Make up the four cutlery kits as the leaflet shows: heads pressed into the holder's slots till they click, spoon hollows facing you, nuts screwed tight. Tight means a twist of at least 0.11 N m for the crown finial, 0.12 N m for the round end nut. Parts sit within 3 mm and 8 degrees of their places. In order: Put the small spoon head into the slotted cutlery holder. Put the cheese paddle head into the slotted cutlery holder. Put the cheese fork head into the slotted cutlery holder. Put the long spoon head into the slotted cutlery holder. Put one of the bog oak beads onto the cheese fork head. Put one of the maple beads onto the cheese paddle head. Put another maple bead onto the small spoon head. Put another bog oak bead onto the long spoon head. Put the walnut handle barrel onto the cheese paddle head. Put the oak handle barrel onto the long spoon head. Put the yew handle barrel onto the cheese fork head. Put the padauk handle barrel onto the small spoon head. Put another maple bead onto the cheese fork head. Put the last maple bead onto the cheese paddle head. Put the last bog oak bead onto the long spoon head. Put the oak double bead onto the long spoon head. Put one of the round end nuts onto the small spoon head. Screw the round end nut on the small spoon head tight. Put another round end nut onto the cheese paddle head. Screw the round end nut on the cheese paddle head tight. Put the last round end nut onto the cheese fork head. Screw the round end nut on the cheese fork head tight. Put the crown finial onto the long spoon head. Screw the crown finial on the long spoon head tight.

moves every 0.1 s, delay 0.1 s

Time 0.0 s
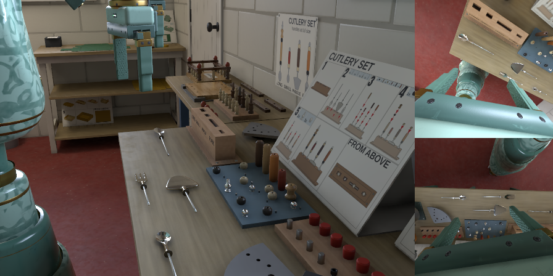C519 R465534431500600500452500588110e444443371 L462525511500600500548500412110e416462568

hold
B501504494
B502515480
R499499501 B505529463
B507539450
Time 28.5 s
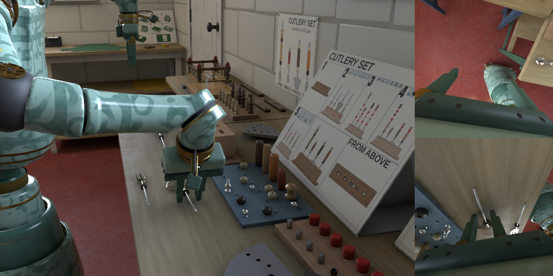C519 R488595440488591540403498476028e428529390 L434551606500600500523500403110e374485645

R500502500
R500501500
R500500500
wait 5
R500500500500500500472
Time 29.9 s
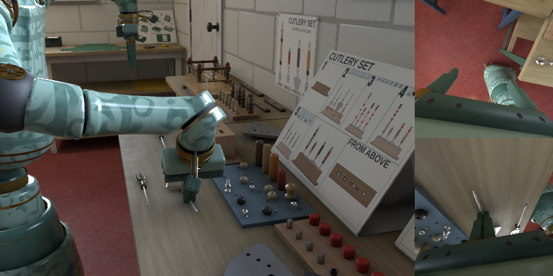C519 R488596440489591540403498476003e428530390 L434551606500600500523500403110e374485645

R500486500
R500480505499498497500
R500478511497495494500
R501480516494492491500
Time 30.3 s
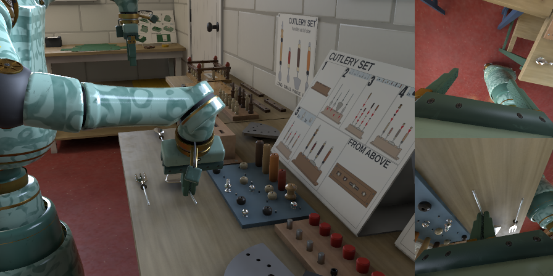C519 R488591441490592539403500475003e428527389 L434551606500600500523500403110e374485645

R501484521493490489500
R501486523493489488500
R502486523493488487500
R502486523493488487500
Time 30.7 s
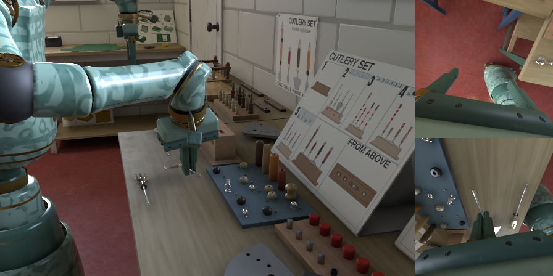C519 R488583449501596529409512461003e430526389 L434551606500600500523500403110e374485645

R502486523493489487500
R502487523493489487500
R502486523492489487500
R502486524492488488500
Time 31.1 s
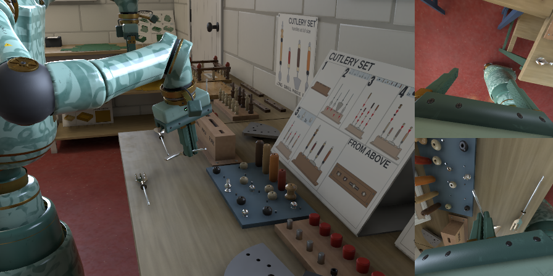C519 R489577459516597519421524444003e434528393 L434551606500600500523500403110e374485645

R502486524493488488500
R502485524493489487500
R502485524492489487500
R502485524492489487500
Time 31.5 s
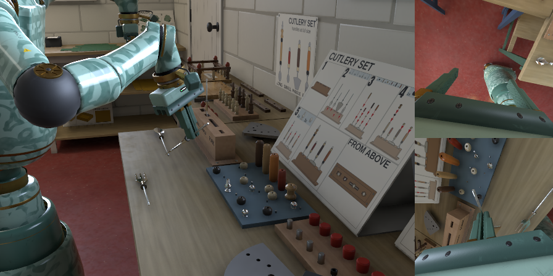C519 R490571470533594512438531428003e440531399 L434551606500600500523500403110e374485645

R502485524493489487500
R502485524493488487500
R502484525492488487500
R502484525492489487500
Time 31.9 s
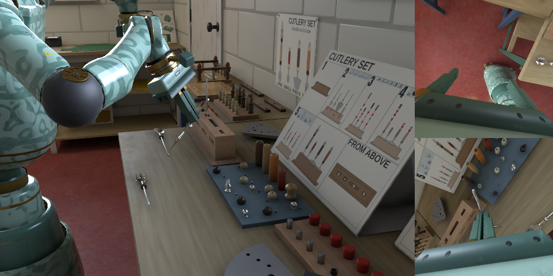C519 R491564481549587509459532415003e446534408 L434551606500600500523500403110e374485645

R502484525493489487500
R502484525493489487500
R502484525492489488500
R502484526492488487500
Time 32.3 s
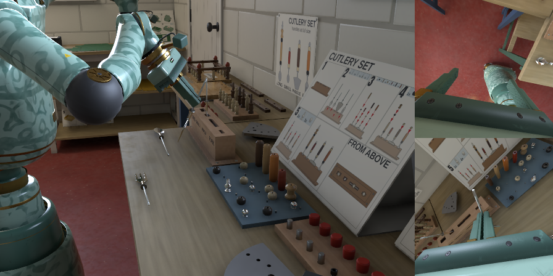C519 R492557492564576509480528406003e452536418 L434551606500600500523500403110e374485645

R501484526493488487500
R501483525493489487500
R501483525493489487500
R501484525493489488500
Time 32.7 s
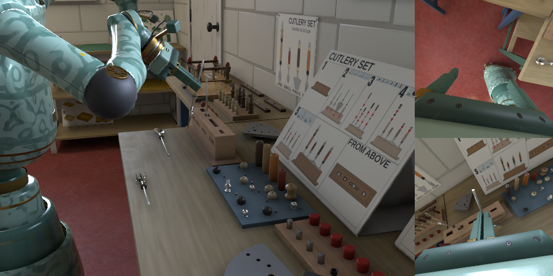C519 R493549505578561513504516401003e457536429 L434551606500600500523500403110e374485645

R501486523493490489500
R500488518495492491500
R499491514496493493500
R500493510497495495500
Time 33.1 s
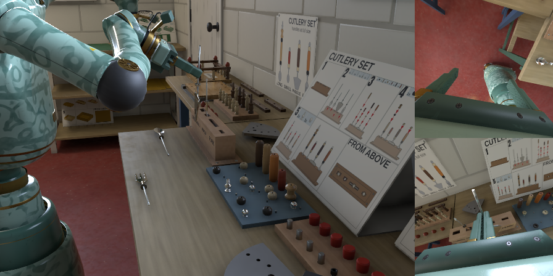C519 R493544514584551519518506402003e459534434 L434551606500600500523500403110e374485645

R500495507498497497500
R500497503499498498500
hold
hold
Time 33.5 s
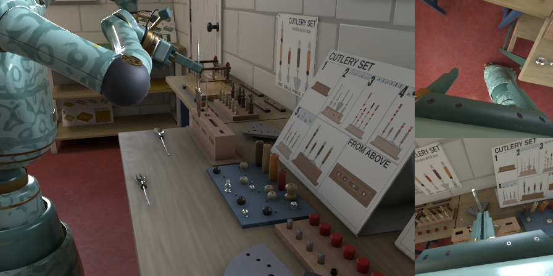C519 R493541517586547522524502403003e460533436 L434551606500600500523500403110e374485645

R499499500
hold
hold
hold
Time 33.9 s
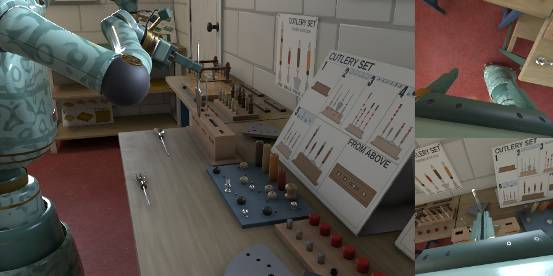C519 R493541517586547522524502403003e460533435 L434551606500600500523500403110e374485645

R508500502
R516500504
R519500505
R518500505
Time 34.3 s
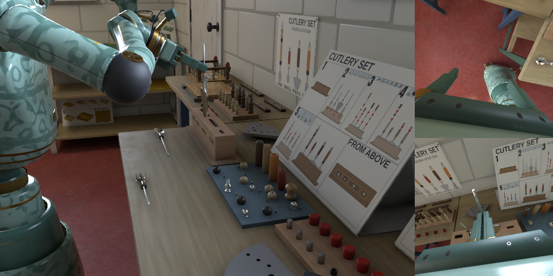C519 R498542518586547521524501403003e461532436 L434551606500600500523500403110e373485645

R512503503
R506506501
R502504500
hold
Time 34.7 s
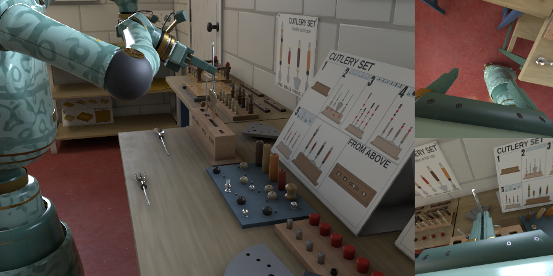C519 R503544520586547522524501403003e461530436 L434551606500600500523500403110e374485645

R499500500
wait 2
R499501500
R499503500
R500504500
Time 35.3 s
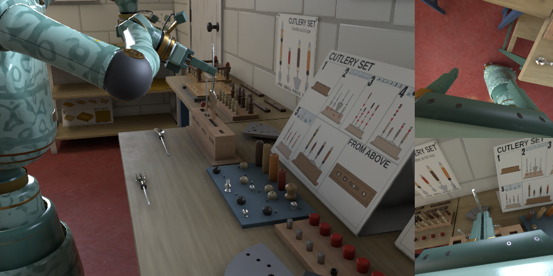C519 R502544520586547522524501403003e461530436 L434551606500600500523500403110e374485645

R500504500
R499504500
R499503500
R500503500
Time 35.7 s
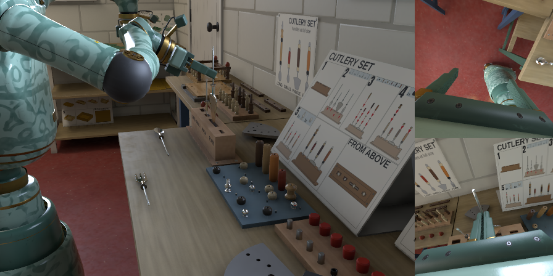C519 R502546520586547522524501403003e461531436 L434551606500600500523500403110e374485645

R500504500
R500505500
R500507500
R500509500
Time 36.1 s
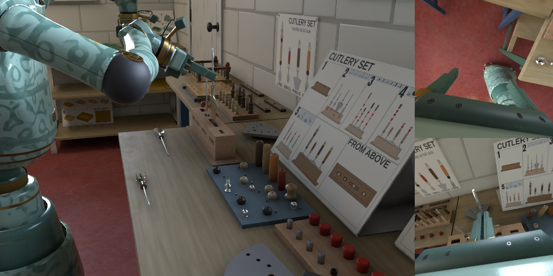C519 R502547520586546522524501403003e461532436 L433551606500600500523500403110e374485645

R500507499
R500508499
R501510500
R501512500
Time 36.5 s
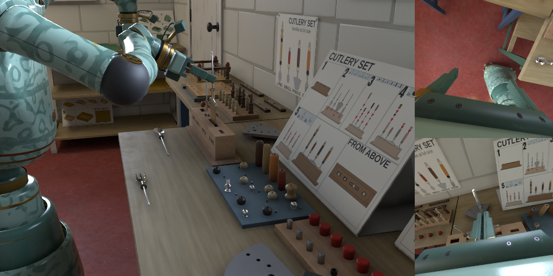C519 R502549520586546522524502403003e460533435 L433551606500600500523500403110e374485645

R501514500
R501512500
R501509500500500501500
R501509500
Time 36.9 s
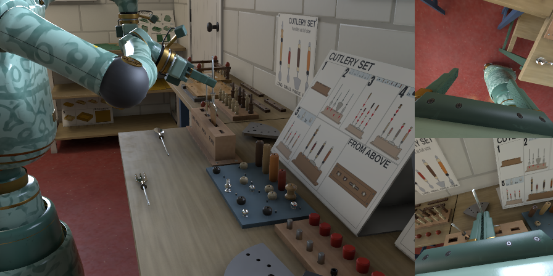C519 R502552520586546522524502403003e460534435 L434551606500600500523500403110e374485645

R501510500
R500510500
R500510499
R501511499
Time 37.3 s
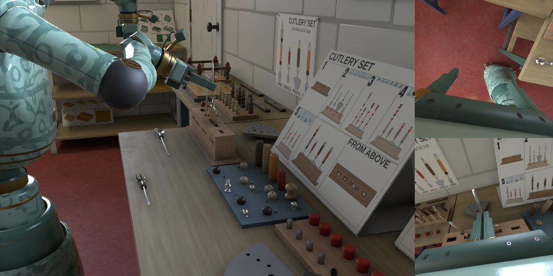C519 R502554520586546522524502403003e459535435 L433551606500600500523500403110e374485645

R501506500
R500508500
R501510500
R501511500
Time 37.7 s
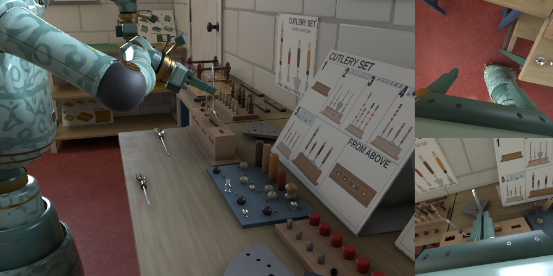C519 R502557520586546522524502403003e459535435 L433551606500600500523500403110e373485645

R500510500
R500510500
R501510500
R501508500
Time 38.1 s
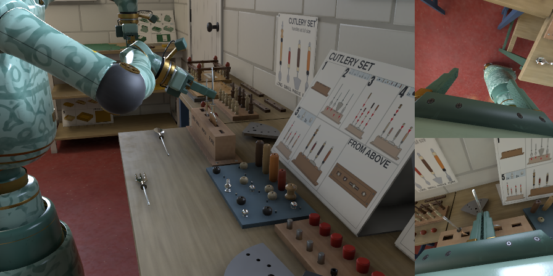C519 R502560520586546522524502403003e458537435 L433551606500600500523500403110e374485645

R501507500
R501507500
R500507500
R500507500
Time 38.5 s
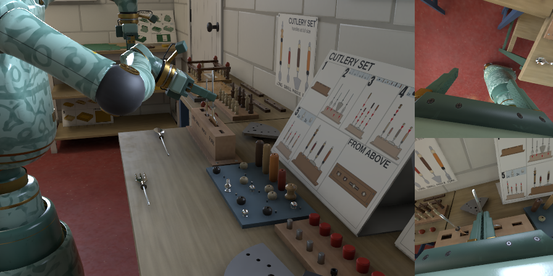C519 R502561520586546522524502403003e458537435 L433551606500600500523500403110e374485645

R501508500
R501508500
R501509500
hold
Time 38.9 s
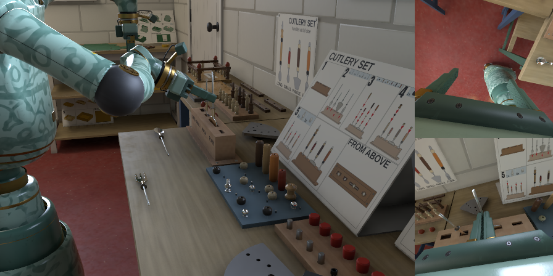C519 R502562520586546522524502403003e458537435 L433551606500600500523500403110e374485645

hold
R501500500500500500500
hold
hold
hold
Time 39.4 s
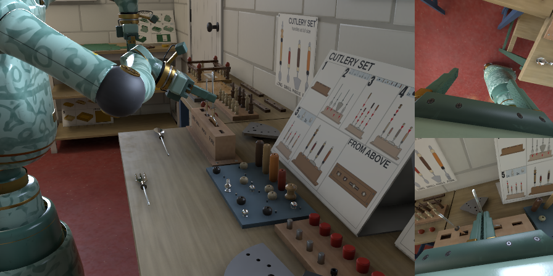C519 R502562520586546522524502403003e458537435 L434551606500600500523500403110e374485645

R500499500500500500500
hold
hold
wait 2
R499500500500500500525
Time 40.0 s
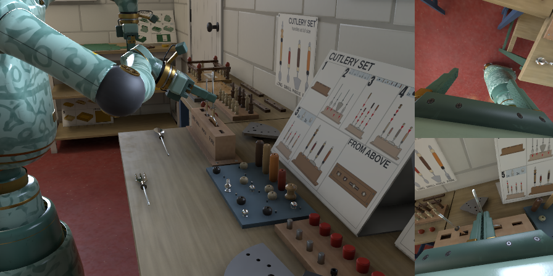C519 R502562520586546522524502403003e458537435 L434551606500600500523500403110e373485645

hold
hold
hold
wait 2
R497501499
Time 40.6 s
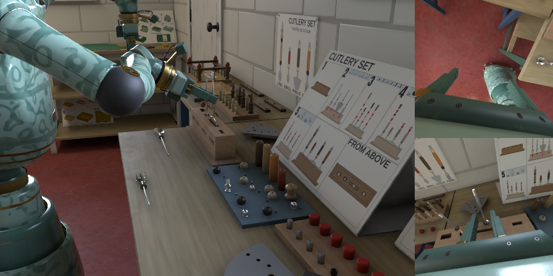C519 R502562520586546522524502403028e458537435 L434551606500600500523500403110e373485645

R491503498
R483502494500501501500
R476497490501502502500
R475497485503504505500
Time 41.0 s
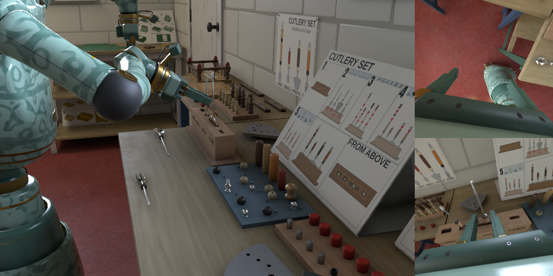C519 R497563518586547521523502403028e456539434 L434551606500600500523500403110e374485645

R480501480505508509500
R486505476507511512500
R489508476508511512500
R491509476508511512500
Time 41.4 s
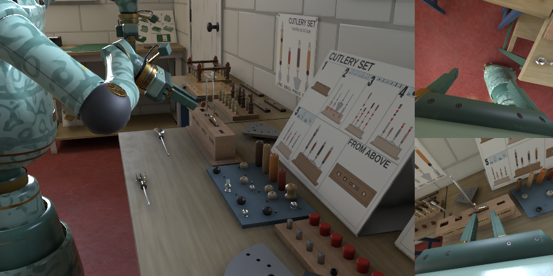C519 R489564509580558516510514401028e452544429 L434551606500600500523500403110e373485645

R492508476507512513500
R492508477507512513500
R491508477507511513500
R491508476508511513500
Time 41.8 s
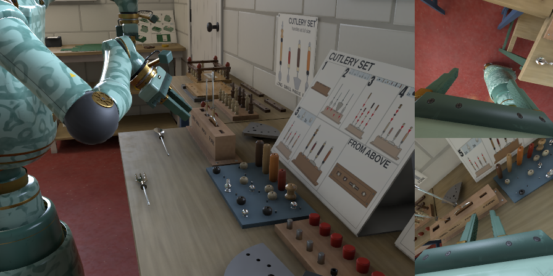C519 R485568499570571510489525404028e447547423 L434551606500600500523500403110e373485645

R491508477508512512500
R491508478507512512500
R491507478507511513500
R491507477507511513500
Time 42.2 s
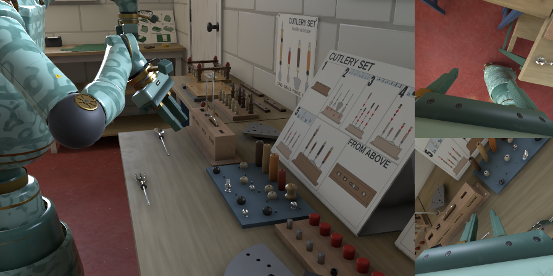C519 R482571488556582508467532411028e443545415 L434551606500600500523500403110e373485645

R491507477507511513500
R491508478508511513500
R491507478508511513500
R491507478507511512500
